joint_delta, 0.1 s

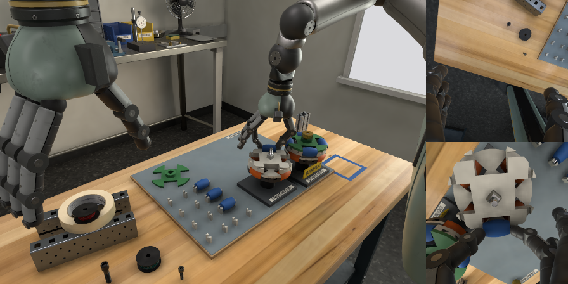R joints 124 49 -123 127 -70 11 134, 438 -234 129, 4 3 -100, 86 51 5, 33, tips 0 -25 144, 23 80 144, 0 26 147, -23 78 145. L joints -14 143 35 117 -69 49 -119, 430 279 338, 0 0 -100, 0 -100 0, 126, tips 0 76 145, 23 -74 147, 0 -74 147, -23 -74 147. Torso joints 676. Base. Camera 168 413 513, 51 -71 -49, -81 -58 0

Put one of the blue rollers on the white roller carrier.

R500500500500500500500485t500503499i500501500m500495498r500500500 B500500500
